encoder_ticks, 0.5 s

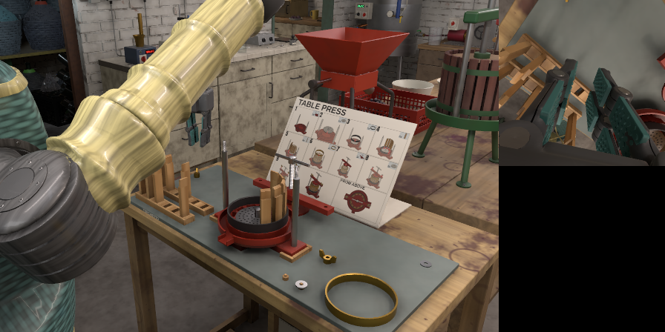R joints 120 3 51 80 -49 -64 41, 794 140 194, -1 0 -100, 27 -96 -1, 23. Torso joints 632. Base. Camera -211 -692 652, 77 50 -39, 55 -84 0
3410,2077,2623,2963,1487,1325,2520,23,632,0,0,2048

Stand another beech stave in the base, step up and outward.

3431,1990,2595,2962,1543,1373,2798,23,632,0,0,2048
